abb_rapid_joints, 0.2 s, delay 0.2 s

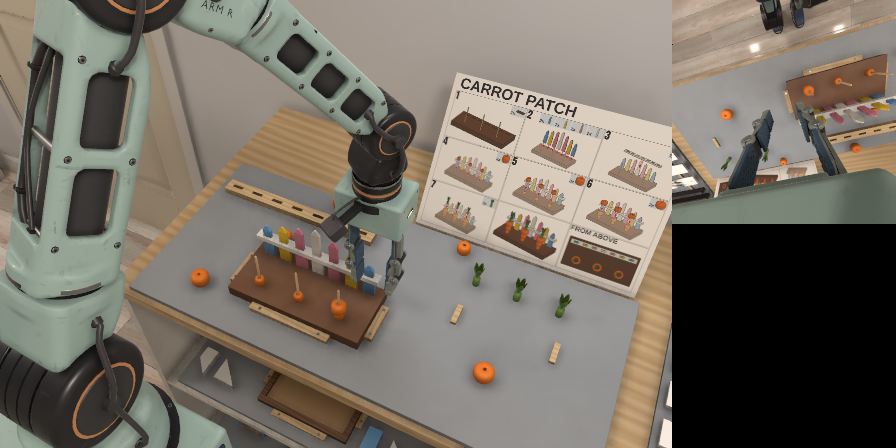R joints 1 25 -20 119 14 38 -30, 421 -132 191, 0 0 -100, 1 100 0, 42. Torso joints 440. Base. Camera -94 -363 912, 59 34 -73, 47 -88 -3
MoveAbsJ [1.5,25.2,-20.1,119.2,13.6,38.0,-30.3], vmax, fine, tool0;
g_MoveTo 42.1;
Set_torso [440.0];
Set_base [0.0,0.0,0.0];

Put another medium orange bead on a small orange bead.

Set_base [0.0,-60.3,0.1];
